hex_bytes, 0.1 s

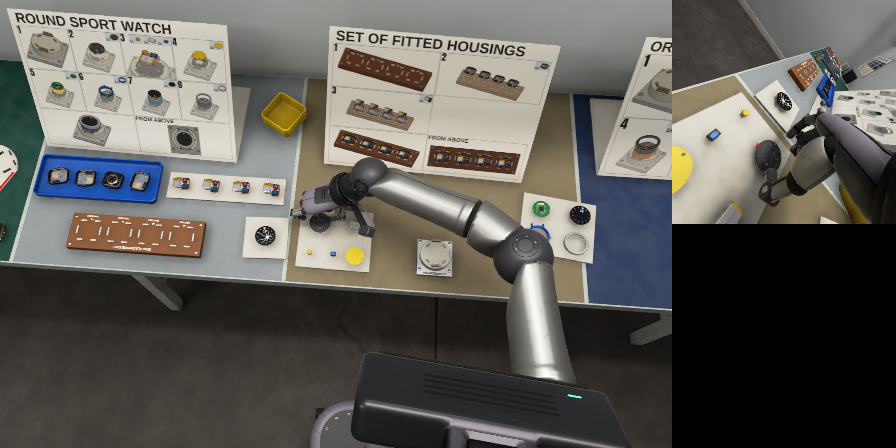R -49 1135 454, 0 100 0, -100 0 3, 33, tips 13 8 92, 12 70 93, 5 37 63, -8 34 56. Base. Camera 1165, -1 93 36, 100 1 0

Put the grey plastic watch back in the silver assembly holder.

80080080080080080097F800800800800800800800800800800800800800800800
